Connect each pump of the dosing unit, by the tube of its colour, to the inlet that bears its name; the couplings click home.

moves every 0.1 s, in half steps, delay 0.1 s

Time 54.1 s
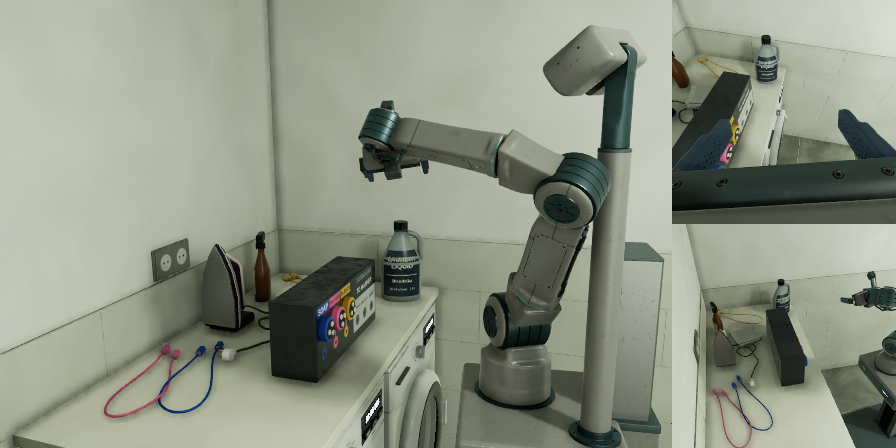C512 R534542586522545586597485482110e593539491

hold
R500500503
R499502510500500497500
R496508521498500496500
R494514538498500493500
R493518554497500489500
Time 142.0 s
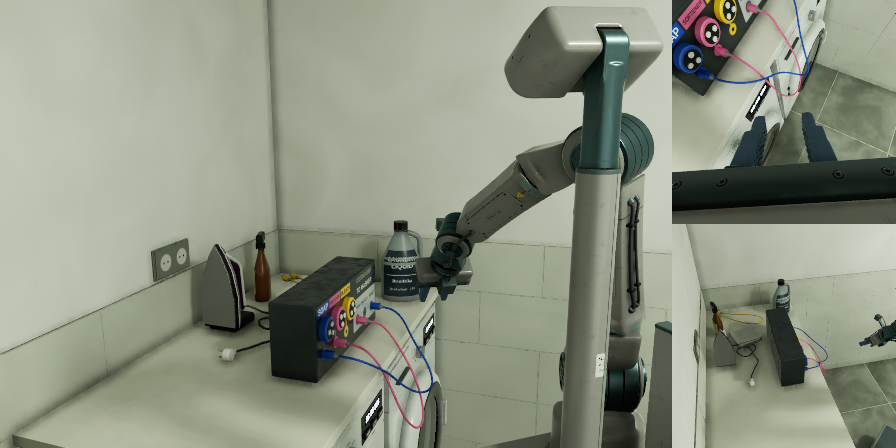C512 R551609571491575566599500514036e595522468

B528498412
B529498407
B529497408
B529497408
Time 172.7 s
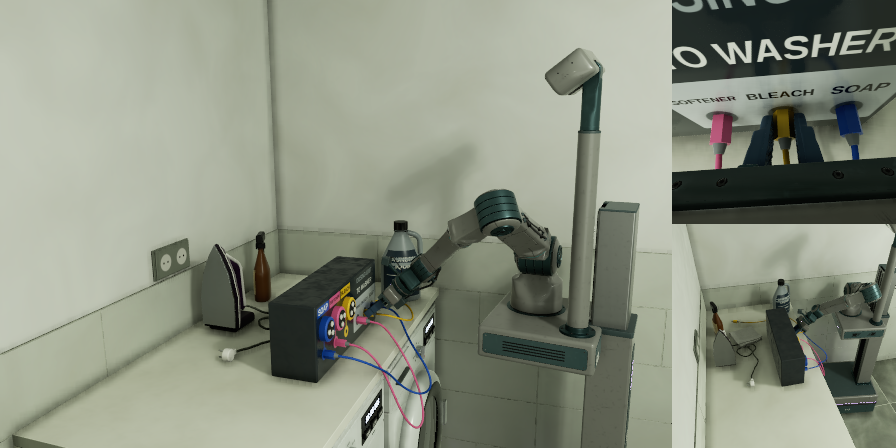C512 R519660687430566527536499593020e595571608

R502498499
hold
hold
R501498497500500500516
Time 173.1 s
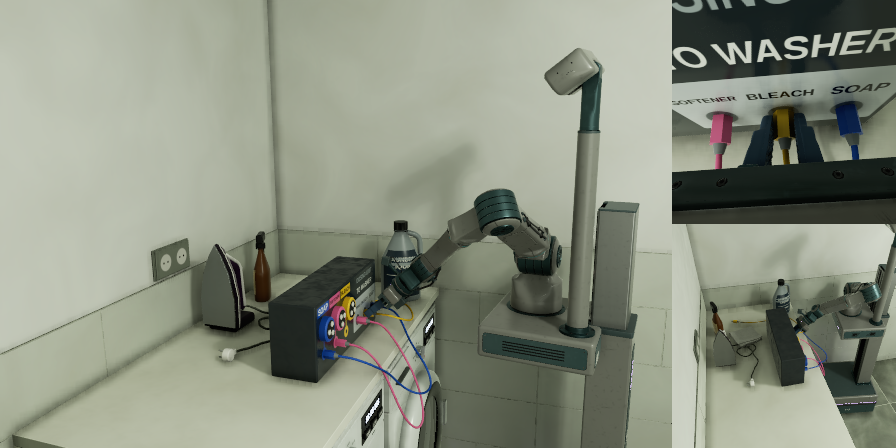C512 R519660687430566527536499593020e595570608

hold
R499500498
R501500502
R507494500
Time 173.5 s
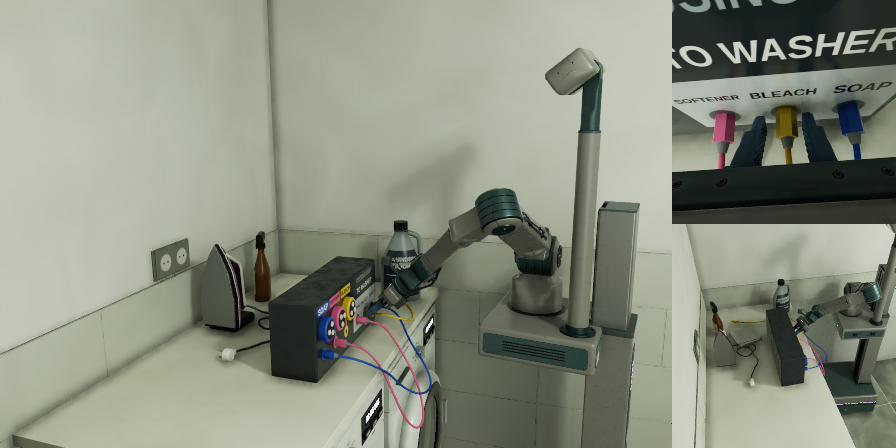C512 R519660686430566527535499593036e595570608

R518482498
R528462496
R539446502500502500497
R538428516497506499500
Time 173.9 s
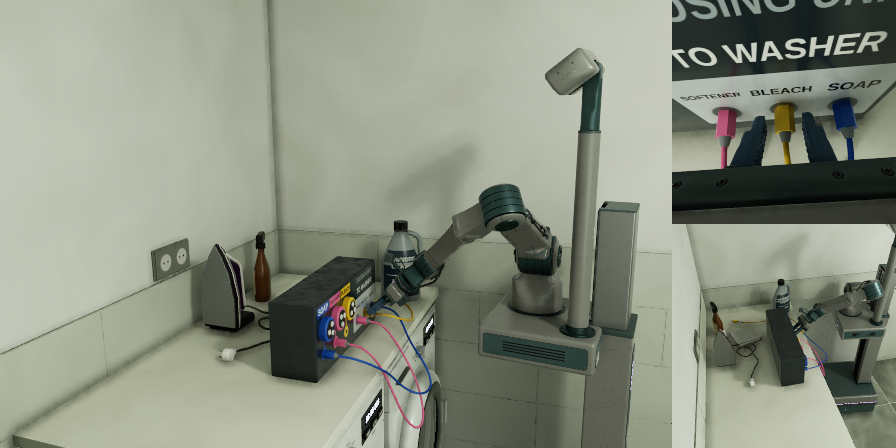C512 R522657686430566527536499593036e599566608

R536418534498510497500
R529408553498514497500
R523406563498516497500
R519404568498516497500
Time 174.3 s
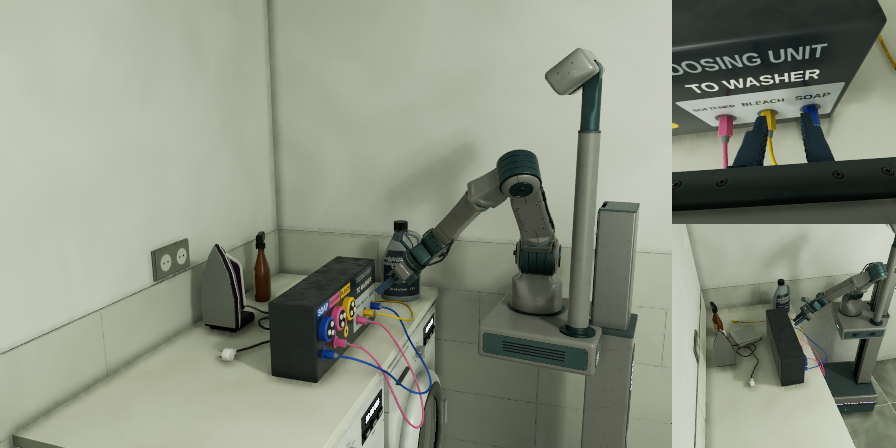C512 R529641692433568531541499591033e611546620

R516410570498516497500
R507424578499518498500
R492440585500520500500
R472460591502520503500
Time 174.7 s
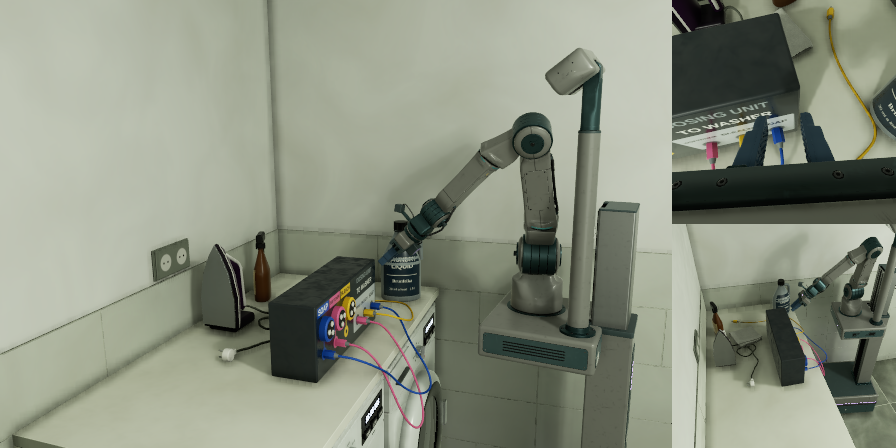C512 R533624704438570536550500587033e626526647

R462478590503520505500
R455488594505522504500
R451490599506522506500
R449490607506522506500
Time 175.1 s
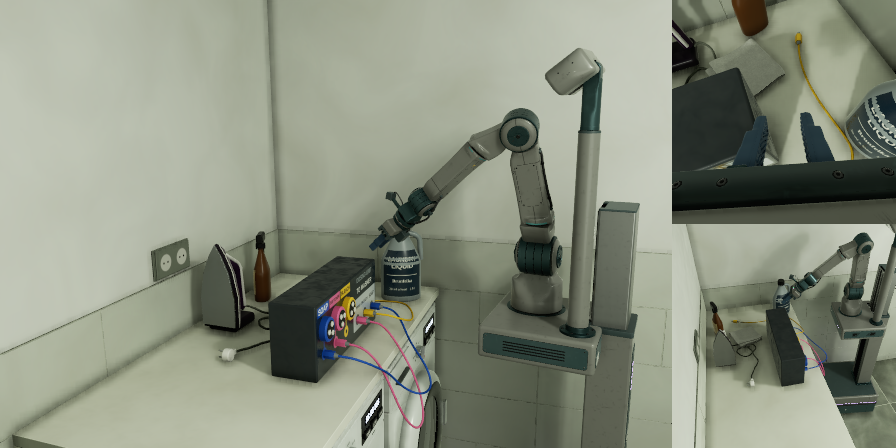C512 R528617722442568545562500579033e619525658

R448494608506522506500
R443504602503520505500
R441520594502516503500
R439542579
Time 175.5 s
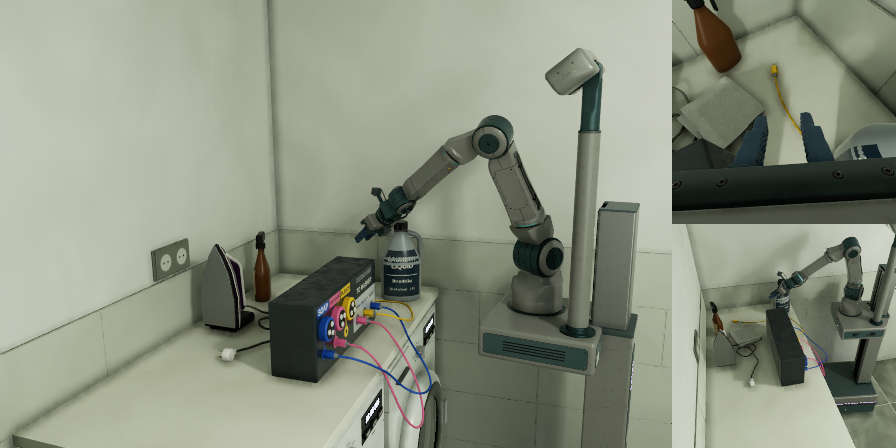C512 R516616746449564557574500567033e602530665

R434562565499500498500
R430576554496494498500
R430580554496494498500
R429584552495492496500
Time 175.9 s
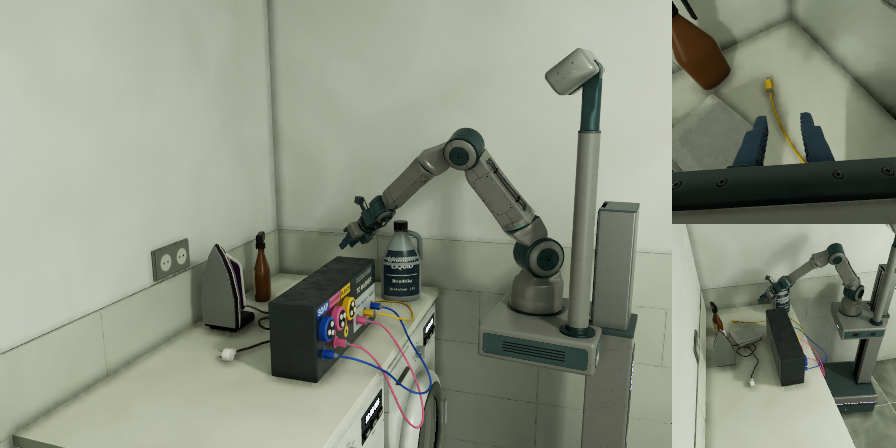C512 R503627760450565558576500565033e586539677

R428584550497492495500
R429582552496492498500
R429584549496492498500
R430580546496492498500
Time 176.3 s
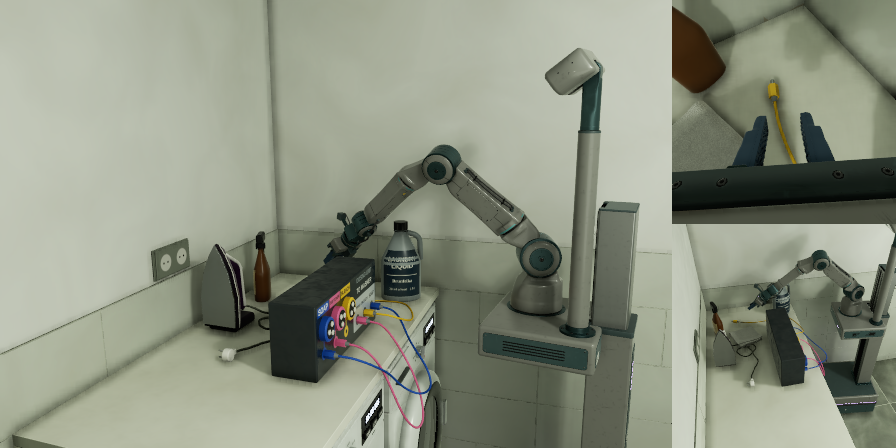C512 R489643771450568554573499569033e574552694

R435574548498494497500e472584591
R448562537498494497500e479574572
R463544523e486556549
R479524511499496498500e493534526
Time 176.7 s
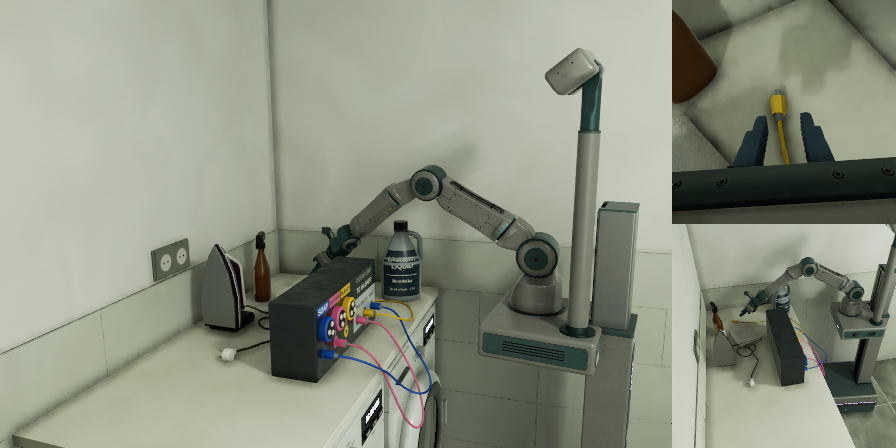C512 R476658780450570551570499571033e568568712

R490510504e496516509
Re498504501
hold
hold
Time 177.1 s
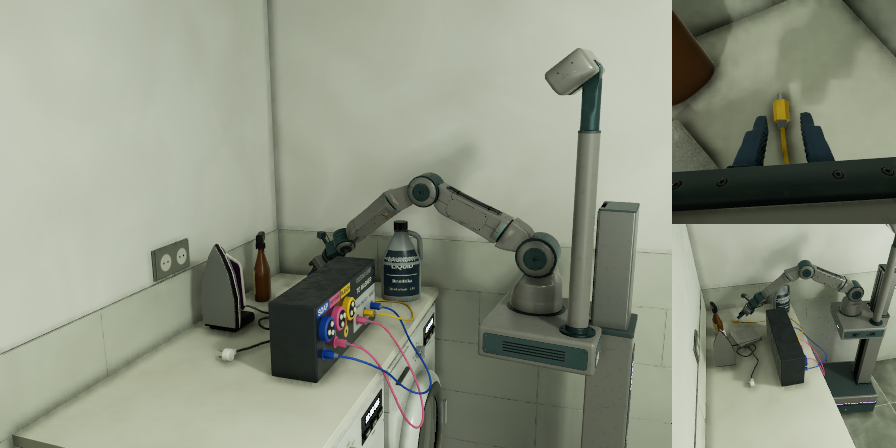C512 R473661782450571549569499572033e568572716

R492510505
R483522511500502500500
R474540519499504498500
R470548519499504498500
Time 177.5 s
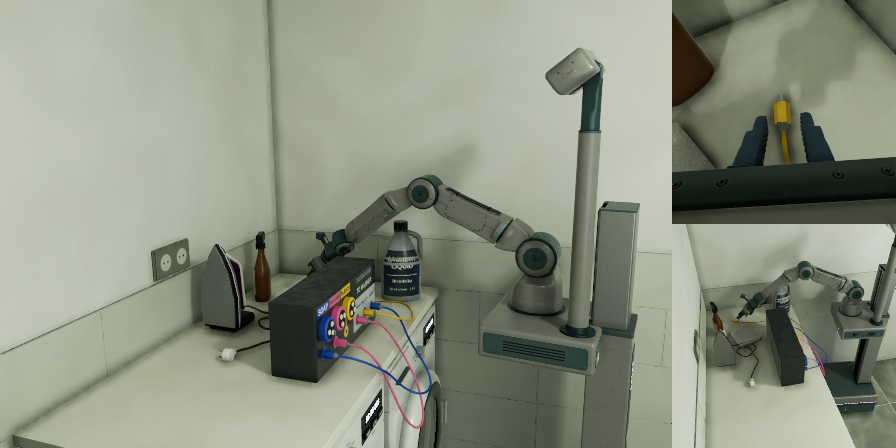C512 R472663783450571550569499572033e567575717

R476546518
R484538512
R493526507
R497516502
